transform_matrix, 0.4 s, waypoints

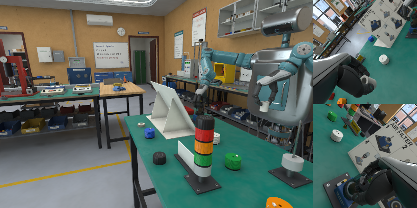R 493 -186 115, -1 -1 -100, 93 38 -1, 49, tips 16 14 124, 24 78 125, 6 78 125. L 448 220 225, 0 0 -100, -94 34 0, 21, tips 15 -29 124, 21 -63 124, 4 -67 125. Base. Camera 1084 731 398, -29 -92 -25, -95 31 -2
right matrix: -0.376 0.927 -0.005 0.493 0.927 0.376 -0.006 -0.186 -0.004 -0.007 -1.000 0.115; gripper: 0.049; thumb: 0.016 0.014 0.124; index: 0.024 0.078 0.125; middle: 0.006 0.078 0.125
left matrix: -0.339 -0.941 -0.001 0.448 -0.941 0.339 0.001 0.220 -0.001 0.002 -1.000 0.225; gripper: 0.021; thumb: 0.015 -0.029 0.124; index: 0.021 -0.063 0.124; middle: 0.004 -0.067 0.125
base: 0.000 0.000 0.000

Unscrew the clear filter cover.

right matrix: -0.700 0.714 -0.007 0.494 0.714 0.700 0.000 -0.187 0.005 -0.005 -1.000 0.116; gripper: 0.035; thumb: 0.017 0.032 0.122; index: 0.023 0.070 0.124; middle: 0.006 0.067 0.123
left matrix: -0.339 -0.941 -0.001 0.448 -0.941 0.339 0.002 0.220 -0.001 0.002 -1.000 0.225; gripper: 0.006; thumb: 0.015 -0.038 0.122; index: 0.021 -0.059 0.123; middle: 0.004 -0.061 0.123
